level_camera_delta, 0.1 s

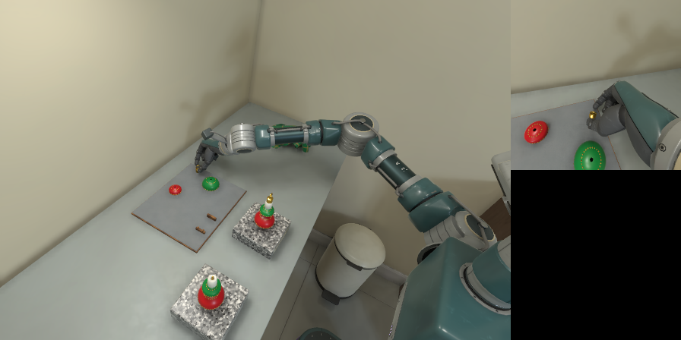R -106 614 676, -41 89 -19, -42 0 91, 11, tips 15 28 125, 15 66 125, 7 43 74, -10 40 67, -22 39 60. Camera 1429, 9 67 74, 99 -14 0

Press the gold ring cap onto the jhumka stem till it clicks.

R500500500500500500495t500506500i501495500m500501500r499500500l500501500
